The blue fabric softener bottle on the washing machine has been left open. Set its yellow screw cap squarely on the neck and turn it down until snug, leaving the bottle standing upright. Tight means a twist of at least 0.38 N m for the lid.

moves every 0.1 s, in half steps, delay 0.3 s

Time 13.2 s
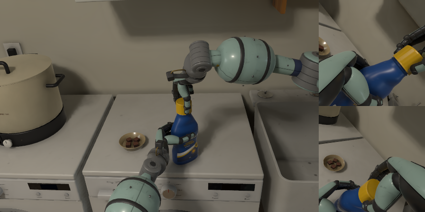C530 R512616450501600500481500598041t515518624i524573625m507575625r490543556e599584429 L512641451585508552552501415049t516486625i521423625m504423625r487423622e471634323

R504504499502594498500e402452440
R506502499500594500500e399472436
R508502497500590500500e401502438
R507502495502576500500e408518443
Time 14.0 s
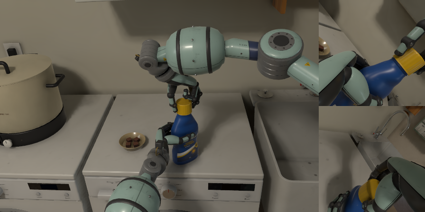C530 R513616451501600498592500539041t515518624i524573625m507575625r490544556e568563411 L512641451585508552552501415049t515486625i521423625m504423625r487423622e471634323

Rt505535489
Rt504528493i498487498m499485496
Rt501511498i499495499m499494498
R507502495t499500500i500500499m501500500
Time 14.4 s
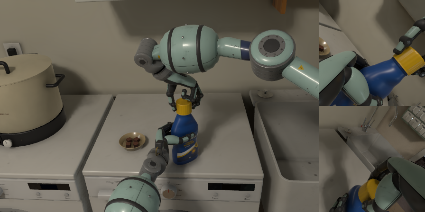C530 R513616451500600498597500525041t515518624i524573625m507575625r490544556e563562407 L512641451585508552552500415049t515486625i521423625m504423625r487423622e470634323

Rt499499500i500500499m501500500
Ri500501500m500501500
Rt500499500m500501500
Rt500498500i500502501m500502500
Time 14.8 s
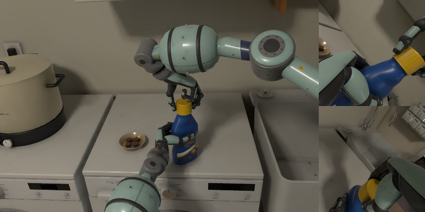C530 R513616451500600498597500525043t516517624i524574625m507576625r490544556e563562407 L512641451585508552552500415049t515486625i521423625m504423625r487423622e470634323

Rt500494500i500506500m500506500r500499502
Rt500496500i500506500r500499505
Rt500498500i500503500m499503500r500499505
R507498495500498500500i500501500r500499505
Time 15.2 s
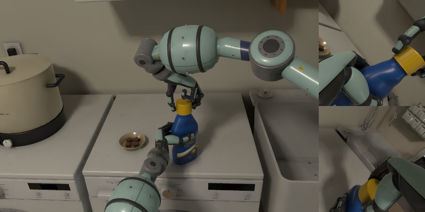C530 R513616451501600498597500525047t515515624i524576625m507578625r490544556e563562407 L512641451585508552552500415049t516486625i521423625m504423625r487423622e470634323

R505498495500480500500i500501500r500499504
R505500495500456502500r500498504
R503498496502434502500 Lt501464491r501505499
R504496498502420500500r500499502
